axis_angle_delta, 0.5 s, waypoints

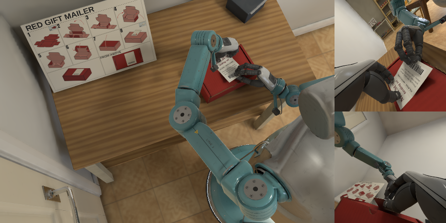R 391 -84 881, 75 59 -31, 44 -9 89, 9, tips 11 32 124, 21 54 125, 4 57 125. L 481 -102 865, 0 0 -100, 22 98 0, 33, tips 16 -22 125, 21 -71 125, 5 -70 125. Base. Camera 170 458 2139, 21 -19 -96, -64 -77 1

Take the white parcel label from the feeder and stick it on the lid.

right position: -2.5 0.5 0.0; rotation: 0.57 0.28 0.77 0.2; gripper: 2.2; thumb: 0.7 -0.7 0.0; index: 0.0 0.8 0.0; middle: 0.0 0.5 0.0
left position: 0.1 0.2 -0.6; rotation: 0.91 0.13 0.39 0.2; gripper: 3.4; thumb: -0.2 0.0 0.0; index: 0.0 0.0 0.0; middle: -0.1 -0.3 0.1
base: 0.0 0.0 0.0
